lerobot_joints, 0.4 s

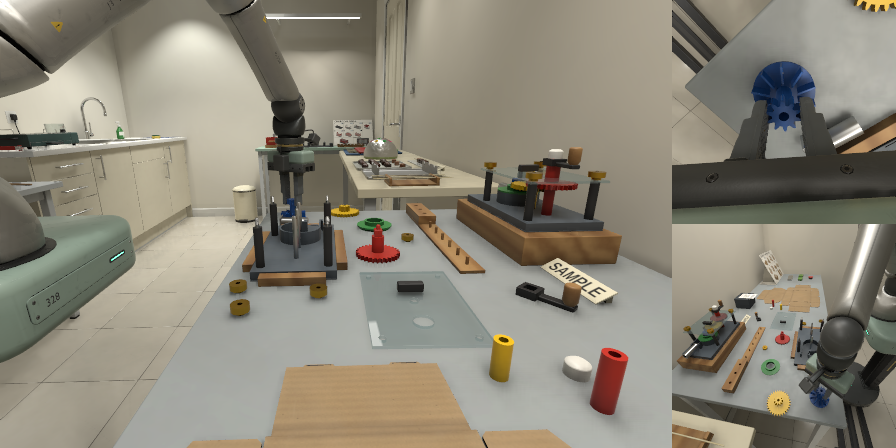R joints -35 45 24 92 -22 48 14, 392 446 848, 0 0 -100, 81 -59 0, 26. Torso joints 492. Base. Camera 451 -409 1029, 5 96 -28, 100 -6 -1
{"j1.pos": -35.1, "j2.pos": 45.0, "j3.pos": 23.9, "j4.pos": 91.9, "j5.pos": -22.4, "j6.pos": 47.9, "j7.pos": 14.3, "grip.pos": 24, "t1.pos": 491.6, "forward.pos": 0.0, "left.pos": 0.0, "turn_left.pos": 0.0}

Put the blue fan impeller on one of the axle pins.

{"j1.pos": -31.8, "j2.pos": 38.4, "j3.pos": 25.9, "j4.pos": 94.0, "j5.pos": -19.8, "j6.pos": 52.2, "j7.pos": 11.4, "grip.pos": 15, "t1.pos": 491.6, "forward.pos": 0.0, "left.pos": 0.0, "turn_left.pos": 0.0}
